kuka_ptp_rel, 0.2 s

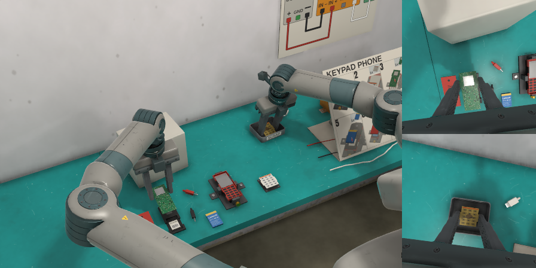R joints 92 11 -97 48 -92 72 -149, 860 -106 23, 27 4 -96, 13 -99 0, 48. L joints 107 45 -110 87 102 -83 44, 668 337 77, 0 0 -100, 8 -100 0, 48. Torso joints 569. Camera -277 481 1097, 73 -22 -65, -33 -94 -6

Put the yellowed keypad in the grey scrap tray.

R: PTP_REL {A1 0.03, A2 0.02, A3 -0.02, A4 0.13, A5 0.01, A6 0.09, A7 0.09}
R: GRIP(63.1)
L: GRIP(44.2)
